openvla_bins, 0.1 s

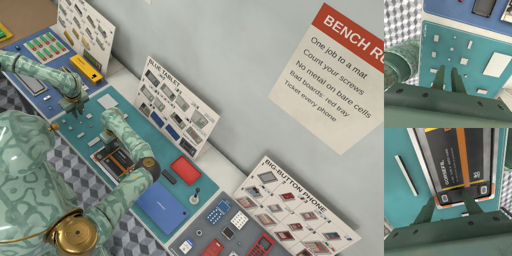R -344 72 1389, -16 53 84, -68 55 -48, 65. L -505 -64 1378, -15 53 84, 68 -56 48, 17. Base. Camera 1282, 15 -53 -84

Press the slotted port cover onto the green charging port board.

134 129 121 127 128 130 57 128 128 128 128 128 128 38 128 128 128
